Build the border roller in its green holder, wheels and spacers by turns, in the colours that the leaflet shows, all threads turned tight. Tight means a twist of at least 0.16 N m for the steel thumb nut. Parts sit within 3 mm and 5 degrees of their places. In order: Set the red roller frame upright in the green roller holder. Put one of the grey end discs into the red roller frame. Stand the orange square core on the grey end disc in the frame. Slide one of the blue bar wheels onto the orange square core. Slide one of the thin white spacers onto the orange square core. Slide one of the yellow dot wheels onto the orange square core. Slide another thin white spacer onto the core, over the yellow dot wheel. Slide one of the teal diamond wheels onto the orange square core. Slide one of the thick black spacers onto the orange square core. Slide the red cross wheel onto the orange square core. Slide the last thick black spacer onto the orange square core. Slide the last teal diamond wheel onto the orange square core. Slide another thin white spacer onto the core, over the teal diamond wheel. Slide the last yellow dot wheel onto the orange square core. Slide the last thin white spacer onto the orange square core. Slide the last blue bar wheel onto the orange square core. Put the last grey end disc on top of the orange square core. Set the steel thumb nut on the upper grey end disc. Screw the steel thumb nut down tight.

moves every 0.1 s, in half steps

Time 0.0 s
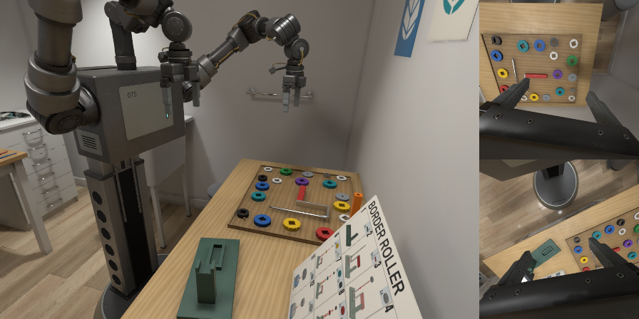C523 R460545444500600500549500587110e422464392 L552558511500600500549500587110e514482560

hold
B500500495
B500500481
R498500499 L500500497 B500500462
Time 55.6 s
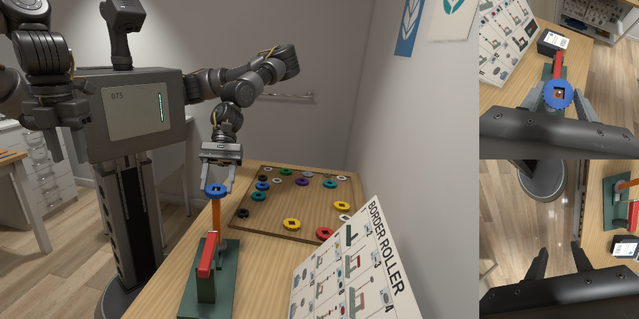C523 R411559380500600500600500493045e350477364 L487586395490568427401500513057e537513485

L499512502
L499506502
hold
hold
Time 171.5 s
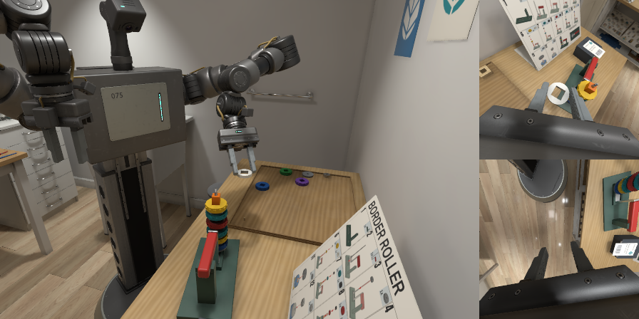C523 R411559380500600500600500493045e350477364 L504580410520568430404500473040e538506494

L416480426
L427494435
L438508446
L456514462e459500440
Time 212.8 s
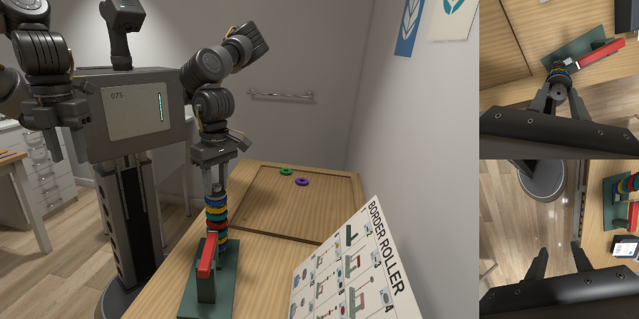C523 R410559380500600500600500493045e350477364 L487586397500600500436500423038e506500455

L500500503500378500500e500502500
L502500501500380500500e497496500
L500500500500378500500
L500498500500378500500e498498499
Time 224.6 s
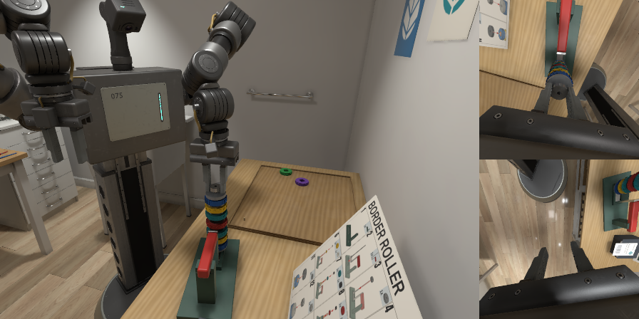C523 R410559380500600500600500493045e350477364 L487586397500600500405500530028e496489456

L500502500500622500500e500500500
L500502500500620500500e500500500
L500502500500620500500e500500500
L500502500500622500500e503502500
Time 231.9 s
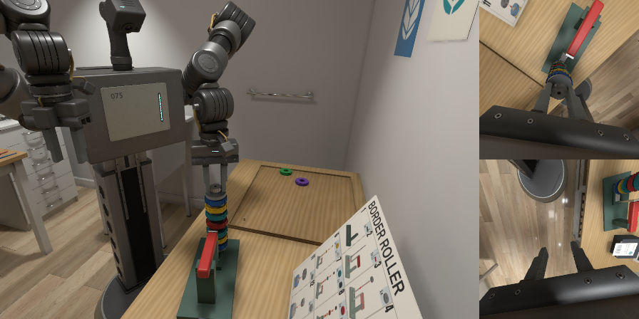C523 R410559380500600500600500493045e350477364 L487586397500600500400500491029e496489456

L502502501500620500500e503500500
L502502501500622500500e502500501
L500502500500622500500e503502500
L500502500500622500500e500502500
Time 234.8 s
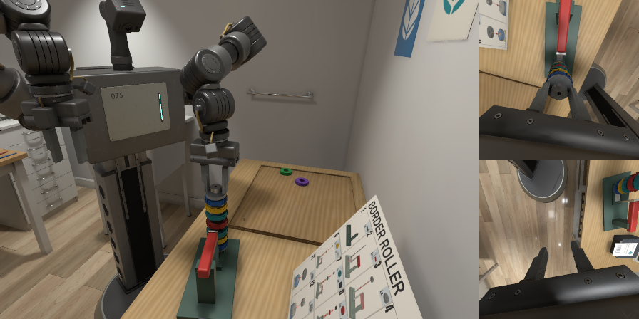C523 R411559380500600500600500493045e350477364 L487586397500600500401500512038e505498455

L502500501500378500500e510516498
L499500502501378498500e501506498
L499498502501378498500e498500499
L497498500500380500500e498500499
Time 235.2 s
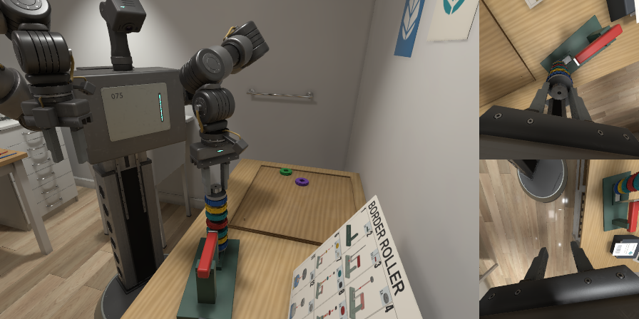C523 R411559380500600500600500493045e350477364 L487586397500600500417500445038e506500455

L500500500500380500500e499496502
L502500501500378500500e500500500
L502500501500378500500e498498499
L500500500500380500500e503504500
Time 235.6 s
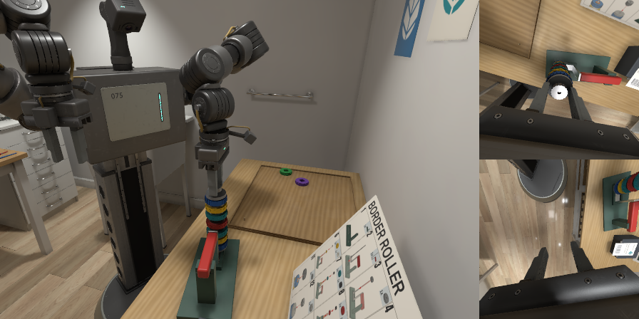C523 R411559380500600500600500493045e350477364 L487586397500600500491500400038e506500455

L500500500500378500500e498498499
L500500500500378500500e500502500
L500500500500378500500e497496500
L500500500500380500500e500502500
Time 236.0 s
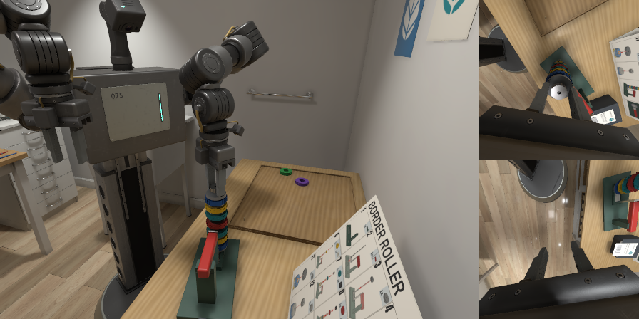C523 R410559380500600500600500493045e350477364 L487586397500600500558500418038e506500455

L500498500500380500500e499496502
L499500502500378500500e503504500
L499498502500378500500e500498500
L500500500500390500500
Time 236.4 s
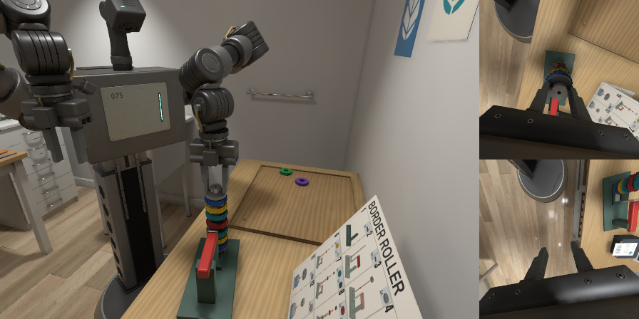C523 R410559380500600500600500493045e350477364 L487586397501600500600499494038e506500454

L500500500500410500500e503506500
L500500500499438502500
L502498501500468500500
hold
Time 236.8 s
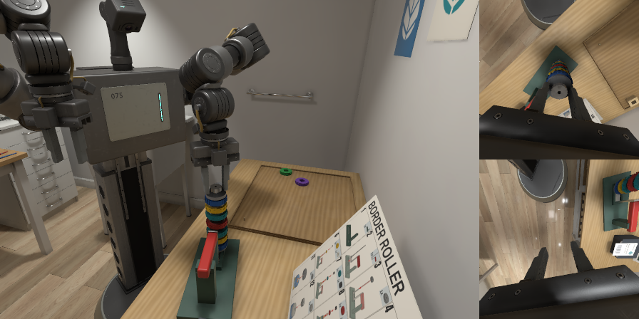C523 R411559380500600500600500493045e350477364 L487586397500600500592500539038e507501454

L500500500
L500500500500500500462
hold
hold
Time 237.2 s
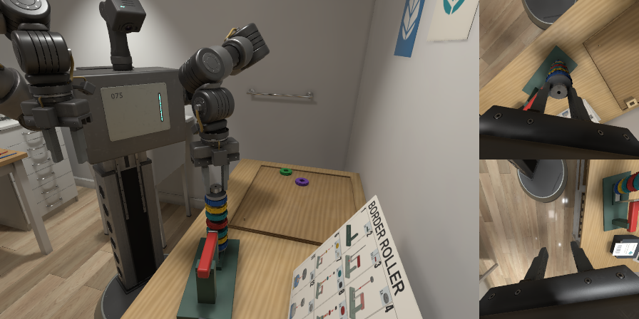C523 R410559380500600500600500493045e350477364 L487586397500600500592500539030e507501454

hold
hold
hold
L500500500500524500500
L500500500500568500500
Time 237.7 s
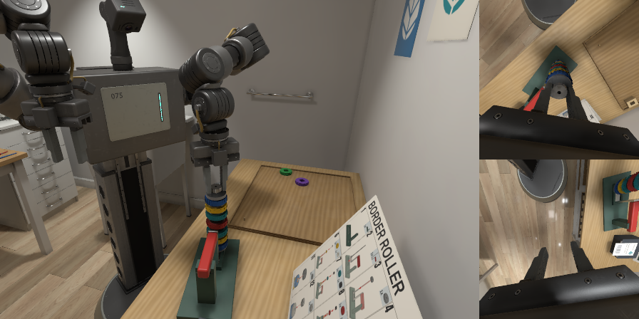C523 R410559380500600500600500493045e350477364 L487586397500600500593500536029e506501454

L500500500500604500500
L500500500500618500500e485474506
L500500500500620500500
L500500500500620500500
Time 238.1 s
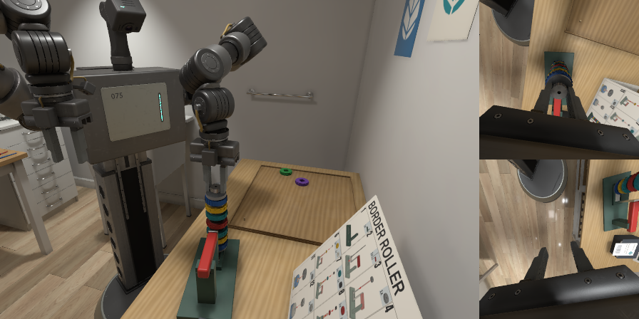C523 R410559380500600500600500493045e350477364 L487586397500600500597500475029e504497455

L500500500500622500500e481472505
L500500500500620500500
L500502500500622500500
L500502500500622500500
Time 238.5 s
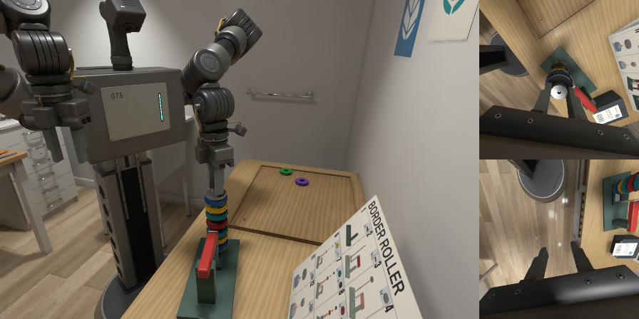C523 R410559380500600500600500493045e350477364 L487586397500600500541500409029e501492456

L500502500500622500500e473474501
L500502500500620500500
L500502500500620500500e484486500
L500502500500622500500e498500499
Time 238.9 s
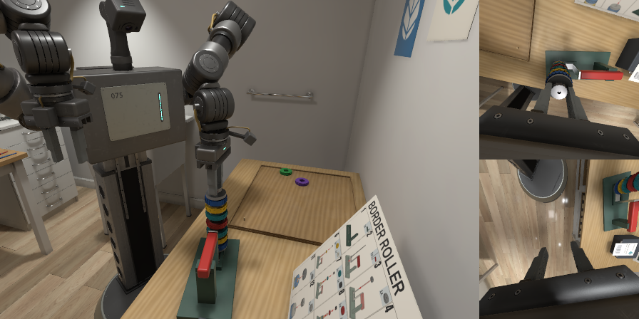C523 R410559380500600500600500493045e350477364 L487586397500600500463500407029e496488456

L500502500500622500500
L500502500500622500500e500502500
L500502500500620500500e504506498
L500502500500620500500e506506499
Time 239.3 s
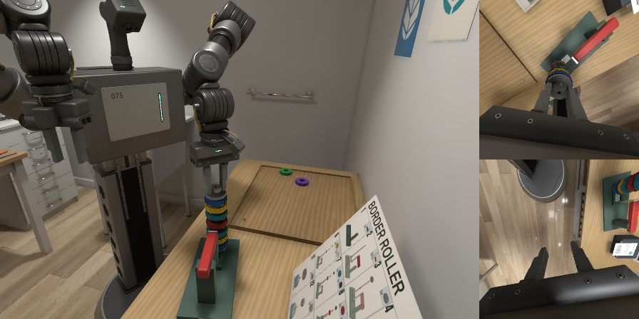C523 R410559380500600500600500493045e350477364 L487586397500600500408500462029e496488456

L500502500500622500500e503502500
L500502500500620500500e498500499
L500502500500620500500e500500500
L500502500500622500500e503502500
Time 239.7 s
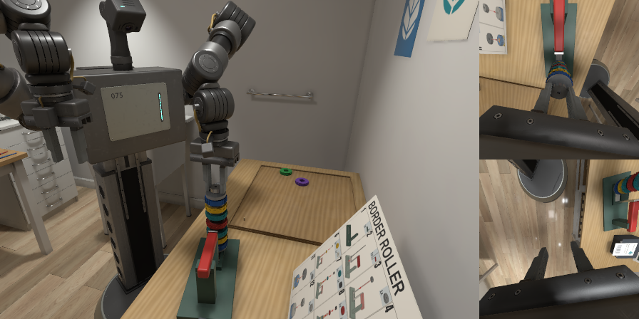C523 R411559380500600500600500493045e350477364 L487586397500600500404500530029e496488456

L500502500500622500500e503502500
L500502500500622500500e500502500
L500502500500620500500e500502500
L500502500500622500500
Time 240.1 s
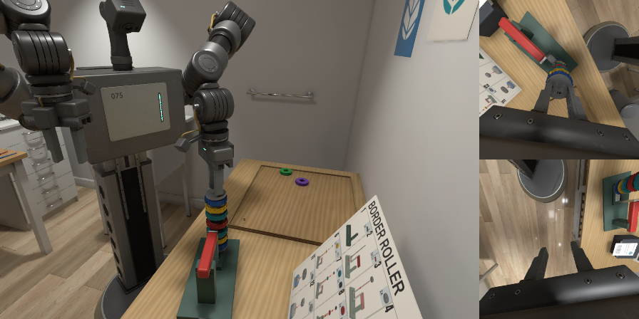C523 R410559380500600500600500493045e350477364 L487586397500600500463500593029e496489456

L500502500500612500500e503502500
L500502500500594500500
L500502500500564500500
L502502501500532500500
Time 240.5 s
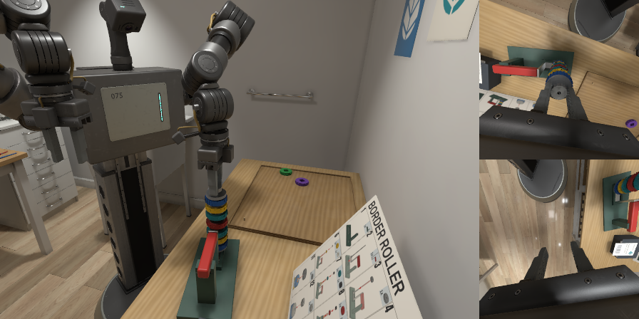C523 R411559380500600500600500493045e350477364 L487586397500600500525500597029e496488456

L500500500500510500500
hold
hold
hold
L500500500500520500500
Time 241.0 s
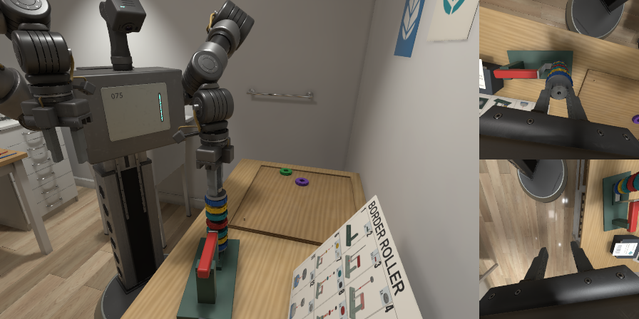C523 R411559380500600500600500493045e350477364 L487586397500600500529500596028e495488456

L500500500500536500500
L500500500500534500500
hold
hold
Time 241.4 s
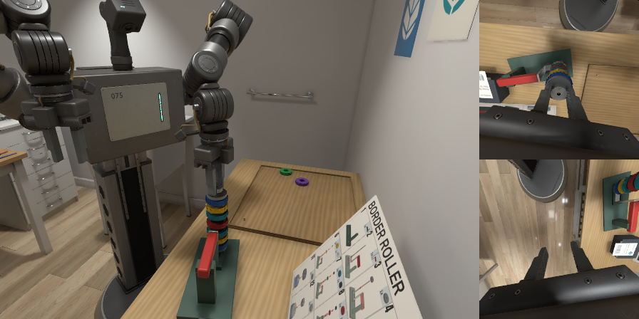C523 R410559380500600500600500493045e350477364 L487586397501600500544500590029e494487456

hold
hold
L500500497500504500516
hold
hold
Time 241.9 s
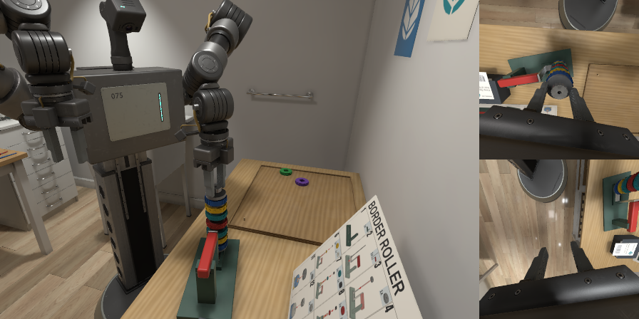C523 R411559380500600500600500493045e350477364 L487586397500600500545500589045e494487456

hold
L500488503
L500464503
L498436512
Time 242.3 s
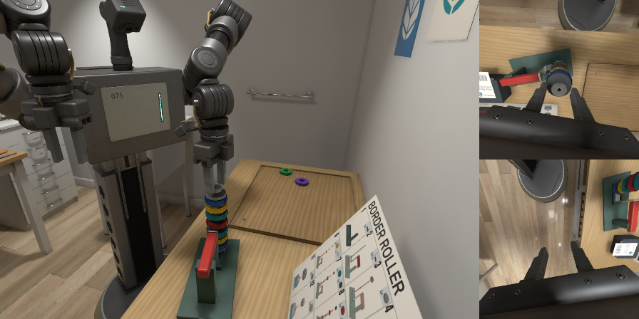C523 R411559380500600500600500493045e350477364 L487582397501600500545500589045e494486457

L493414528
L484414557
L478432583
L477456595
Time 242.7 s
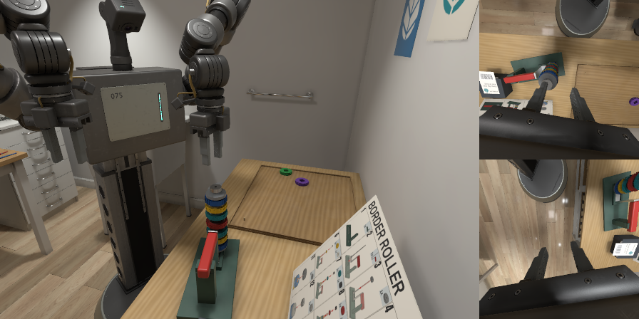C523 R410559380500600500600500493045e350477364 L484568409501600500545500589045e493475468

L479470589
L484480567
L486486545
L493492525
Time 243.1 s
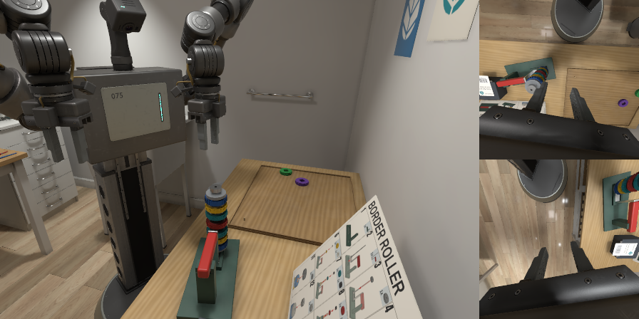C523 R411559380500600500600500493045e350477364 L481564421501600499546500589045e497468479

hold
L500500503
hold
hold
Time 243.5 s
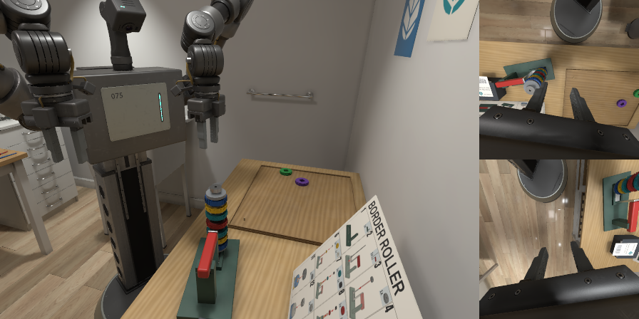C523 R411559380500600500600500493045e350477364 L481564421500600500545500589045e497468480

hold
hold
hold
hold
